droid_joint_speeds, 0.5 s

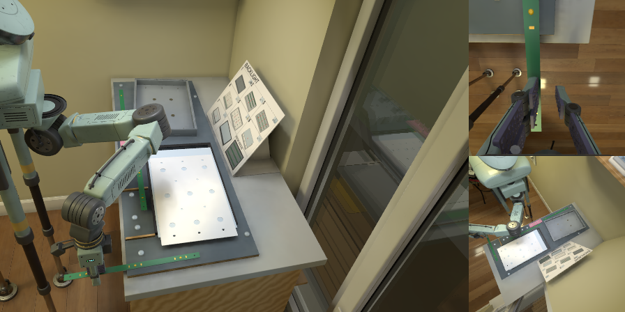R joints 22 110 87 105 -110 -88 -125, 334 -467 32, 0 0 -100, -3 -100 0, 24. Torso joints 618. Base. Camera 396 -1060 913, 32 71 -63, 94 -31 13

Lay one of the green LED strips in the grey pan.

[-0.15, -0.10, -0.15, -0.01, 0.06, -0.17, 0.11, 0.77, 0.000, 0.000, 0.000, 0.000]
